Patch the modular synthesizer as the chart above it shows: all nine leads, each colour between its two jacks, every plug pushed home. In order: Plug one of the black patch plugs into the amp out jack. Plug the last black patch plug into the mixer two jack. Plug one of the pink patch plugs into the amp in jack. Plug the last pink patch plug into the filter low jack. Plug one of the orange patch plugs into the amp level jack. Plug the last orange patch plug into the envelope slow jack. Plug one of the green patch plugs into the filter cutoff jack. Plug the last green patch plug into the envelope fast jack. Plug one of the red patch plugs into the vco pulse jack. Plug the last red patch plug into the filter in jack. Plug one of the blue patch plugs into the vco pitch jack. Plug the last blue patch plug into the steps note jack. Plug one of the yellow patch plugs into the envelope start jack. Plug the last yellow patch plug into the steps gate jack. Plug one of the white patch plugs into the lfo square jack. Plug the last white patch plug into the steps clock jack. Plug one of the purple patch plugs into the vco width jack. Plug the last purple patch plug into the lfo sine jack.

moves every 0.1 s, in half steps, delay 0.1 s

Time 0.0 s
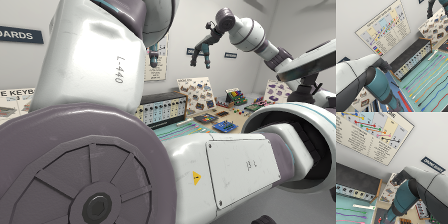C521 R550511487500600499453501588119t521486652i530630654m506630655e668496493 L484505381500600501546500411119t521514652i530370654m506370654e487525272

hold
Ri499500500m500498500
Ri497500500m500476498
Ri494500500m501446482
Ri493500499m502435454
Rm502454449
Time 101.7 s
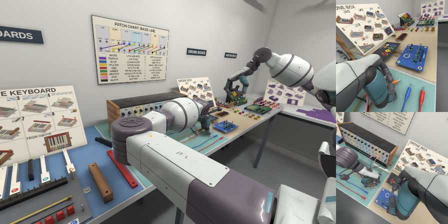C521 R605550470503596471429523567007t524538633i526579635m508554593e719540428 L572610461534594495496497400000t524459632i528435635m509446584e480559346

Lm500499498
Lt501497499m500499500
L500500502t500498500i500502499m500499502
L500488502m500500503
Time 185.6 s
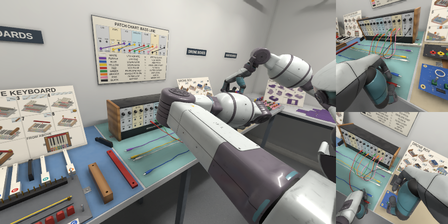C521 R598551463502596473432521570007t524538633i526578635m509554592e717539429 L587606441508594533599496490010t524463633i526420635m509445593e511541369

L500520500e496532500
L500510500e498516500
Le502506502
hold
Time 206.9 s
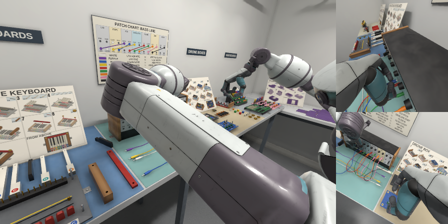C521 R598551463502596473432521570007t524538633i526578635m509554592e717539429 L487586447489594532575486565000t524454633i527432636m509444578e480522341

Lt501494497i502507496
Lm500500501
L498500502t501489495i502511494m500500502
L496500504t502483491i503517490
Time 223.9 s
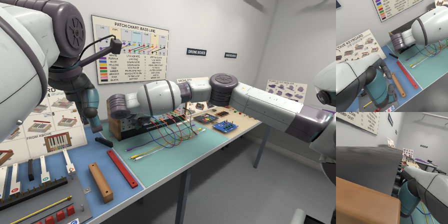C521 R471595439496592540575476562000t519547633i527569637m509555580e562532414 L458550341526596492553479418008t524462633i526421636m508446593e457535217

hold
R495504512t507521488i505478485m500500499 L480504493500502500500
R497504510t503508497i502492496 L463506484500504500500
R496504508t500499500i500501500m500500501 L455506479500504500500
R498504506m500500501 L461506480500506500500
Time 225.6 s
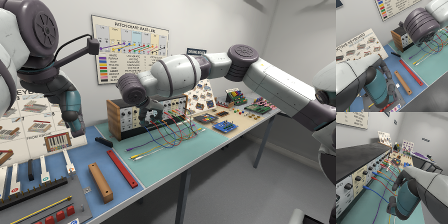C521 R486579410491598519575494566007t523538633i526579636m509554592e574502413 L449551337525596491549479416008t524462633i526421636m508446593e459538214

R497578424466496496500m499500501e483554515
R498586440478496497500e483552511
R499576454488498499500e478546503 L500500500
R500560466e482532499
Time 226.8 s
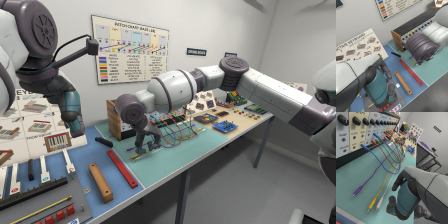C521 R486602388493600493573509568007t524538633i526578636m508554593e569515415 L449551337525596491549479416008t524462633i526421636m508446593e459538214

R474532530500510500500
R483532519500506500500
R493530508
R500522500
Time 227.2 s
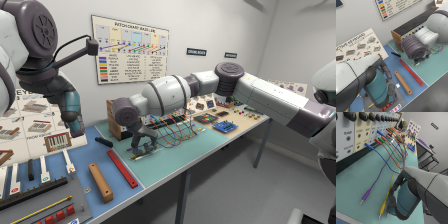C521 R481608394493600493578509562007t524538633i526578636m508554593e566520414 L449551337525596491549479416008t524462633i526421636m508446593e459538214

R509514489502496502500
R517508479500492500500
R522502475500490500500e510484503
R522498473500488500500
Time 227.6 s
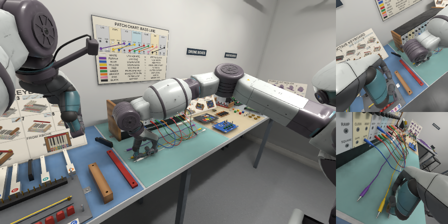C521 R484610391493600494575509565007t525538633i526578635m508554593e566522415 L449551337525596491549479416008t524462633i526421636m508446593e459538214

R519486477500490500500t499500500
R513472485500494500500
R506460496500492500500
R500458500502486502500
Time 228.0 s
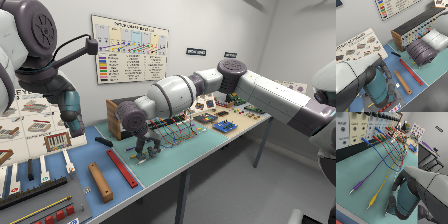C521 R487607387493600494571509570007t524538633i526578636m508554593e568518415 L449551337525596491549479416008t524462633i526421636m508446593e459538214

R496470504506476506500
R494488504508468507500
R492500504508466507500e516480505
R492500506507464510500e518480507
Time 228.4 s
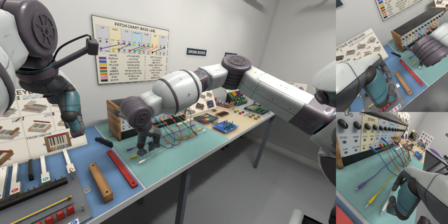C521 R486602388491600496559509580007t524538633i526578636m508554593e571513416 L449551337525596491549479416008t524462633i526421636m508446593e459538214

R492500506507464512500e525482513
R494500506507464512500
R494500506507464512500
R492500506505466512500e532512532
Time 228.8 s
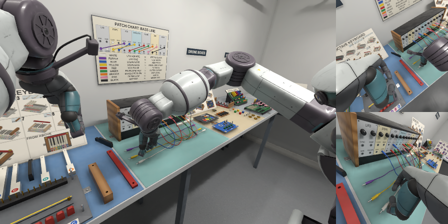C521 R484602389484599498533507594007t524538633i526578636m508554593e576509418 L449551337525596491549479416008t524462633i526421636m508446593e459538214

R492500506503466512500e537528542
R493500508503464512500e538526540
R494502508503464514500e542512533
R492500506503464514500e544506531
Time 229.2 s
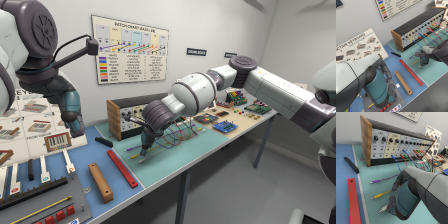C521 R482602391477597496507506600007t524538633i526578636m508554593e583513425 L449551337525596491549479416008t524462633i526421636m508446593e459538214

R492500506501466514500e548506533
R492500506499466514500e544510529
R494502506499470512500e542510528
R496500504499474510500
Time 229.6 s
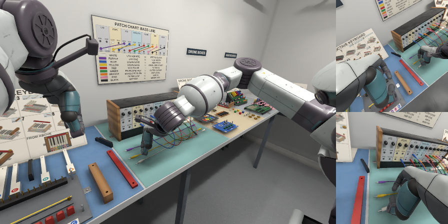C521 R480602392470595490482505598007t524538633i526578636m508554593e591514431 L449551337525596491549479416008t524462633i526421636m508446593e459538214

R498500502498484506500
hold
hold
hold
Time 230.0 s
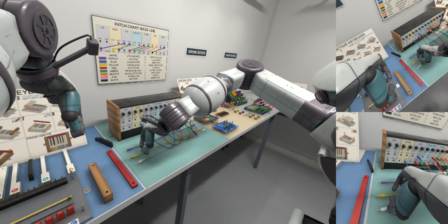C521 R480602392468594486472505596007t524538633i526578636m508554593e596516434 L449551337525596491549479416008t524462633i526421636m508446593e459538214

hold
hold
hold
hold
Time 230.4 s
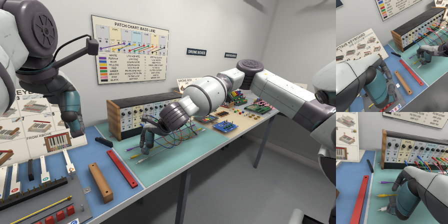C521 R480602392468594486473505596007t524538633i526578636m508554593e597516434 L449551337525596491549479416008t524462633i526421636m508446593e459538214

hold
R480512495500508498500
R459524488500516498500
R457536485502516498500e436518470
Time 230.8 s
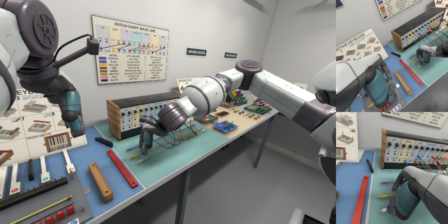C521 R478603392468594487476505597007t524538633i526578636m508554593e595516434 L449551337525596491549479416008t524462633i526421636m508446593e459538214

R467536490502512500500e453516477
R486534495e471518488
R496526498e488514497
R502514500
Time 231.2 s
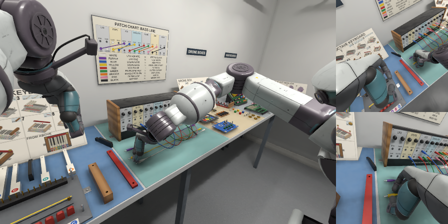C521 R472610390468594490483505598007t524538633i526578636m508554593e584520429 L448551336525596491549479416008t524462633i526421636m508446593e459538214

R500506500
hold
hold
hold
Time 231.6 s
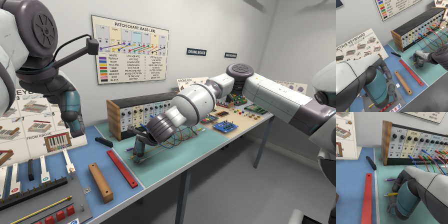C521 R472611390467594491483504599007t524538633i526578635m508554593e584521429 L449551336525596491549479416008t524462633i526421636m508446593e459538214

Rt500501500i500499500
Rt500504500i500496500
R500502498
Rt500504500i500496500
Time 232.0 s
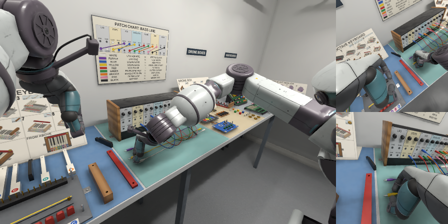C521 R472611390467594490483504599004t524540633i526576635m508554593e584521429 L449551337525596491549479416008t524462633i526421636m508446593e459538214

Rt500503500i501496500
Rt500503500i501496500
Rt500503500i501496500
Rt499503500i500496500
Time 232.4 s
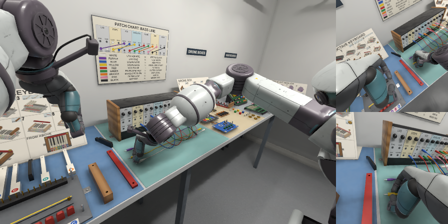C521 R472611390467594490483504598000t525543633i528571635m508554593e584521429 L449551336525596491549479416008t524462633i526421636m508446593e459538214

Rt499499500i499500500
R500504502t500502499i500498499m500500499
Rt500505497i501495497m501500496
Rt500508497i501493497
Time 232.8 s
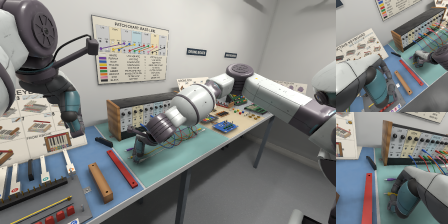C521 R472611390467594490483504598000t525544633i527570635m508554592e584521429 L449551336525596491549479416008t524462633i526421636m508446593e459538214

R500500500m500500496
Rt500508497i501493497m500500496
Rm500500496
Rt500505498i501495498m500500496
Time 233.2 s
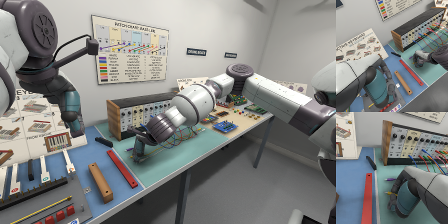C521 R472611390467594490483504598000t525546633i527569635m509554586e584521429 L449551337525596491549479416008t524462633i526421636m508446593e459538214

Rt500503499i501497499m500500496
R500500500i501496498m500500496
R500488500t500504498m500500496
R502470500i500495498m500501497
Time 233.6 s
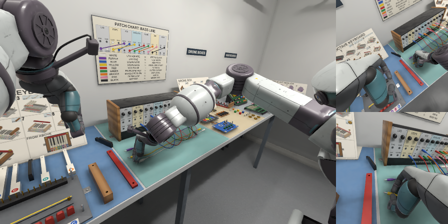C521 R472611390467594490483504598000t525545633i528569635m509554581e584521429 L449551337525596491549479416008t524462633i526421636m508446593e459538214

R506450496500502500500e512468497
R517438489500506500500m500501499e514456493
R550440467498514500500e518472501
R587448447496524498500e521500513
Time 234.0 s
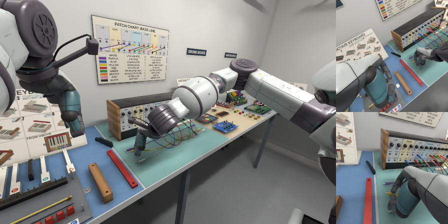C521 R473602389467594491485504599000t524545633i527569635m509555579e586515428 L449551337525596491549479416008t524462633i526421636m508446593e459538214

R611452447494530498500t500506498i501494497e527496514
R618448463494534498500t501507497i502493496e535474510
R618440495494534498500t501508497i502492496e557460515
R616436525494534496500t501509496i502491495e578464523
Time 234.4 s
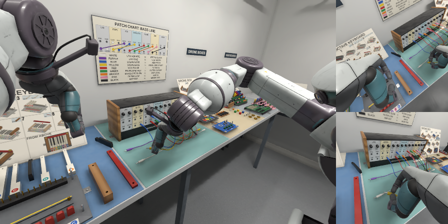C521 R497590379465593495507508599000t525546633i528569636m509556579e592513431 L449551337525596491549479416008t524462633i526421636m508446593e459538214

R604434560494534496500t501510495i501490494e598466530
R589434583494534498500e606472530
R568440604494534498500i502489494e604484528
R547450617494534498500e592496524
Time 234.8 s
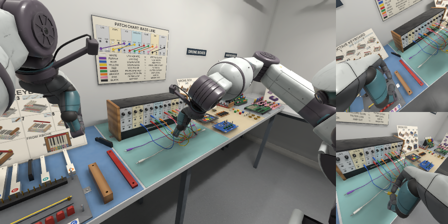C521 R517576392464593499530513594000t525546633i527569636m509556579e611506437 L449551337525596491549479416008t524462633i526421636m508446593e459538214

R520472629494536498500e569492514
R492496631494538500500e535500508
R463530620496538500500t501509496i501490494e493522508
R442558608496534502500t501510495i501489493e458538507
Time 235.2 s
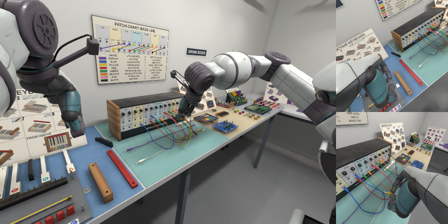C521 R520571418464593504553517583000t525546633i528569636m509556579e626505440 L449551336525596491550479416008t524462633i526421636m508446593e459538214

R432568594498530502500e442544504
R431560582500526502500e436540498
R436546570500520504500e444532495
R444530564500516504500
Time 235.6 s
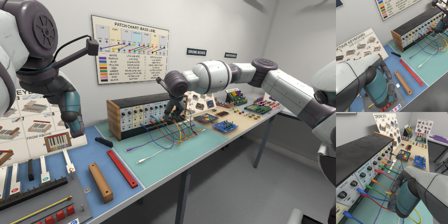C521 R506584437465593509569520570000t525546633i527569636m509556579e616513441 L449551337525596491549479416008t524462633i526421636m508446593e459538214

R453520553500512504500
R463514542502510502500
R478510525
hold
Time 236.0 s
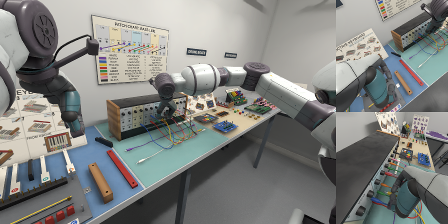C521 R497587448464593511574521564000t525546633i527569636m509556579e608518440 L449551337525596491549479416008t524462633i526421636m508446593e459538214

R498500500t501508496i502491494
Rt500505498i501494496
Rt500504499i501495497
Rt500504498
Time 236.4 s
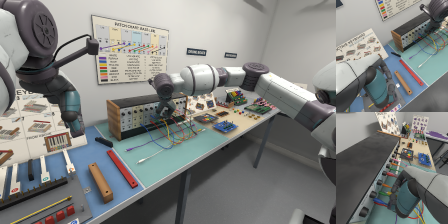C521 R497587448464592512574521564000t525546633i527569636m509556579e607518440 L449551337525596491549479416008t524462633i526421636m508446593e459538214

hold
hold
hold
R496496508500502502500
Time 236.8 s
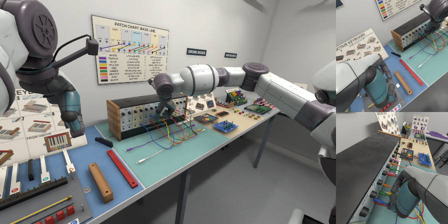C521 R497588448464592512574521564000t525545633i527569636m509556579e607518440 L449551337525596491549479416008t524462633i526421636m508446593e459538214

R491494517500504504500
R489496519
R489498515500502502500
R491498511500502500500e492494494
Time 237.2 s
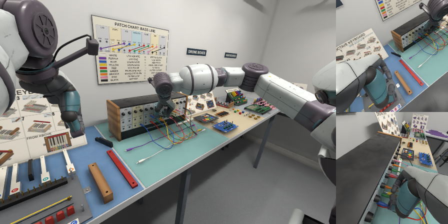C521 R495587451462592513575522563000t525545633i527569636m509556579e606519440 L449551337525596491549479416008t524462633i526421636m508446593e459538214

R493498508
R494500506
R496500506
hold
